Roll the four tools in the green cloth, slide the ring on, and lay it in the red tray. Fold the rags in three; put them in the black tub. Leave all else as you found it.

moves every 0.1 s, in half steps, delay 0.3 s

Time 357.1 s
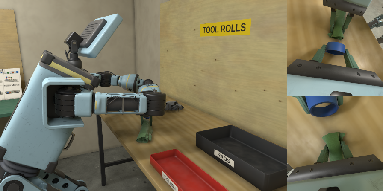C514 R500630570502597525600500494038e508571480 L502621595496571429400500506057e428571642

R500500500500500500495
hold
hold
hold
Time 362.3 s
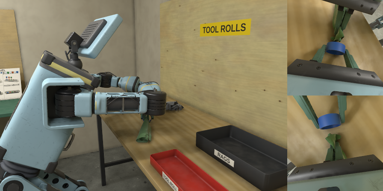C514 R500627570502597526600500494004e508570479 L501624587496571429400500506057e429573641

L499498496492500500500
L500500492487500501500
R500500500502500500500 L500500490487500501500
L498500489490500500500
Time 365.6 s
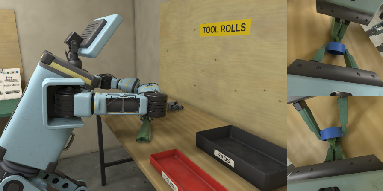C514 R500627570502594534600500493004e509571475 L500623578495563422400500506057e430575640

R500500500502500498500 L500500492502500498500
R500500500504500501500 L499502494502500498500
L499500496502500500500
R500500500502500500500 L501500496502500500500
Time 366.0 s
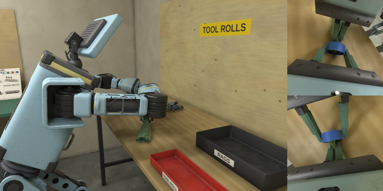C514 R500627570502593535600500493004e509571474 L500623577495564424400500506057e430575640

R498500500
hold
hold
hold
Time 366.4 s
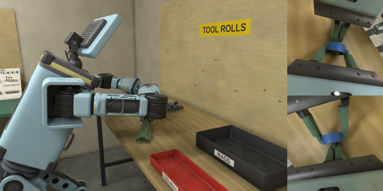C514 R500627570502593537600500493004e509572473 L500623576495566425400500506057e430574640

hold
R500502500 L500502500502500500500
hold
R500504500 L500502500502500500500
R500504500500500498510 L500504500
R500502500500500498504
R500500500500500500500
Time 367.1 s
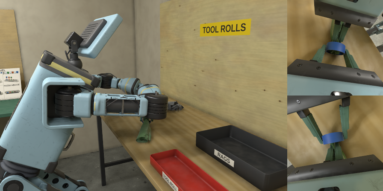C514 R500627570502593537600500493004e509572473 L500624576495566425400500506057e431574639

R500500498500500500497 L500500498
R500500498500500500506
hold
R500500500500500500507
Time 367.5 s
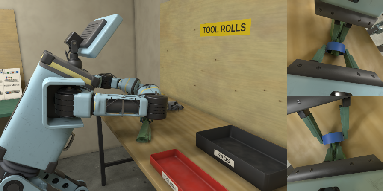C514 R500628570503593537600500493007e509572473 L500624576495567426400500506057e431574639

R501500496 L498500500502500498500
R499498494500500500507 L498500498
R500496490 L501500496
R499496487500500500512 L501500494
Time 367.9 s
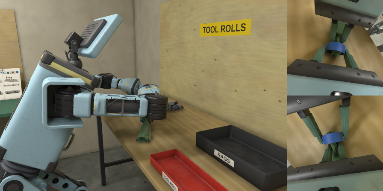C514 R500628570503593537600500493019e509572472 L500624576495567426400500506057e431574639

R499496487 L499500494502500500500
R500494490500500500512 L499500494
R499492487 L499500494502500500500
R499492484500500500509 L499502494502500500500
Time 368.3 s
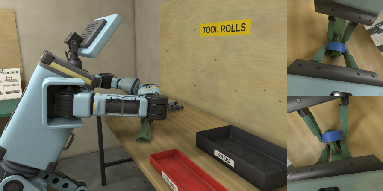C514 R500627567503593537600500493038e510572470 L500624574496568427400500506057e431574639

R500492480 L500502492
R499492475498500502508 L500500492502500500500
R498492469 L500500492
R499494463498500500509 L499500494
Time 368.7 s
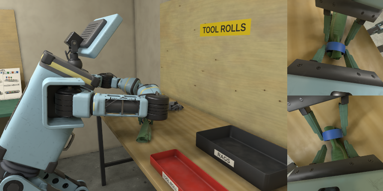C514 R499626564503593537600500493059e510571467 L500624573496569427400500506057e431574639

R498496459496500499500e503486468
R498496459494500501500 Le502492500
R498498459
R499502455496500501500 L500498500
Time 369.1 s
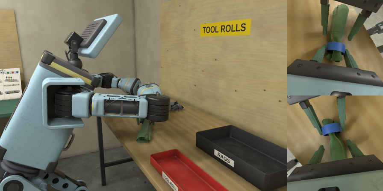C514 R499624557503593536600500493076e511569460 L500624572495569428400500506057e432573639

R498506451494500501500
R496508450492500500500
R498508453492500500500 L500500500
R499506457494500501500
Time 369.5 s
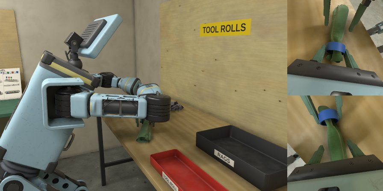C514 R499624547502595532600500493076e510568452 L500624572496569428400500506057e432572639

R499504467494500501500
R499504477
R500502490
R501502496498500500500
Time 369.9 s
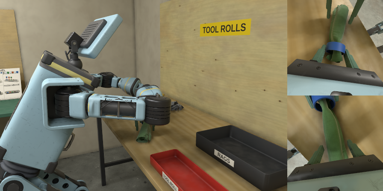C514 R498625538502596528600500493076e509568446 L500624572496569428400500506057e432572639

hold
hold
R500504500
R500508500
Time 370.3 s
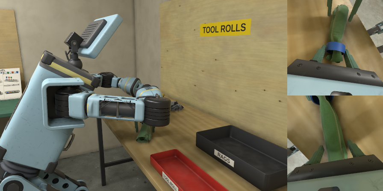C514 R498626535502597526600500493076e509568445 L500624572496569428400500506057e432572639

R498514500
R498518502
R498516502
R500512500
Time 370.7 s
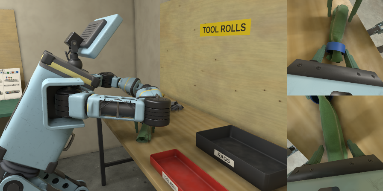C514 R498627535502597526600500493076e509569445 L500624572496569428400500506057e432572639

hold
hold
R500500500500500500497
R500500500500500500496
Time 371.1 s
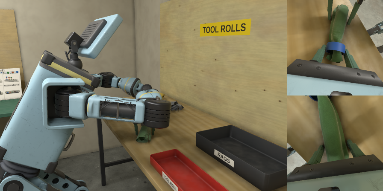C514 R498630536502597526600500493076e509570445 L500624572496569428400500506057e432572639

R500500500500500500497
hold
R500500500500500500497
hold
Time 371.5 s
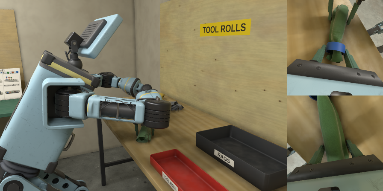C514 R498630536502597526600500493070e509570445 L500624572496569428400500506057e432572639

R500500500500500500497
hold
R500500500500500500497
hold
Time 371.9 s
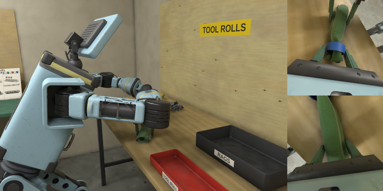C514 R498630536502597526600500493064e509570445 L500624572496569428400500506057e432572639

R500500500500500500497
hold
hold
hold
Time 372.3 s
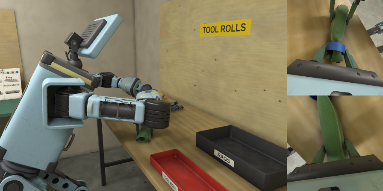C514 R498630536502597526600500493058e509570445 L500624572496569428400500506057e432572639

R500500500500500500497
R500500500500500500496
hold
R498500500
R498500500500500500497
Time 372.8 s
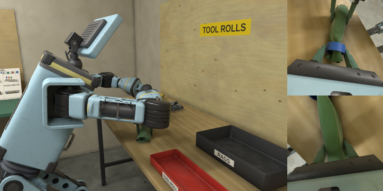C514 R498630536502597526600500493054e509570445 L500624572496569428400500506057e432572639

R500500500500500500496
R500502500
hold
hold
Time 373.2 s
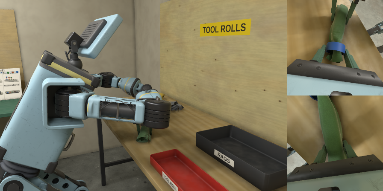C514 R497630536502597526600500493050e509570445 L500624572496569428400500506057e432572639

R500500500500500500497
R500500500500500500496
hold
hold
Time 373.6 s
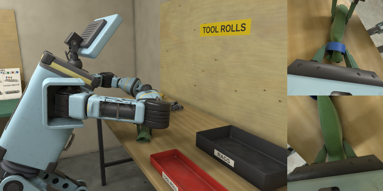C514 R497630536502597526600500493046e509571445 L500624572496569428400500506057e432572639

R500500500500500500497
R500500500500500500496
hold
hold
hold
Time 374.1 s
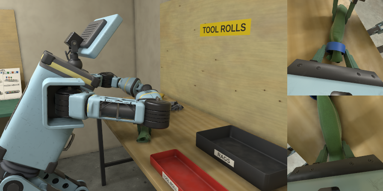C514 R497630536502597526600500493042e509571445 L500624572496569428400500506057e432572639

hold
R500500500500500500503
hold
R500500500500500500497
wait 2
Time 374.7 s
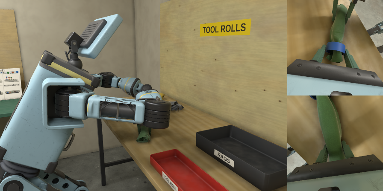C514 R497630536502597526600500493045e509571445 L500624572496569428400500506057e432572639

hold
hold
hold
R500500500500500500503
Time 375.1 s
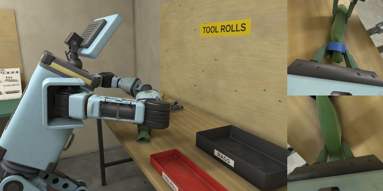C514 R497630536502597526600500493042e509571445 L500624572496569428400500506057e432572639

hold
R500500500500500500497
hold
hold
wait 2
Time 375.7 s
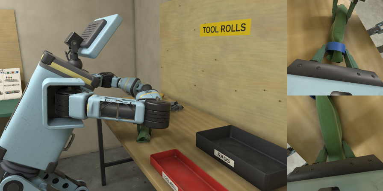C514 R497630536502597526600500493042e509571445 L500624572496569428400500506057e432572639

hold
R500500500500500500503
hold
hold
R500500500500500500497
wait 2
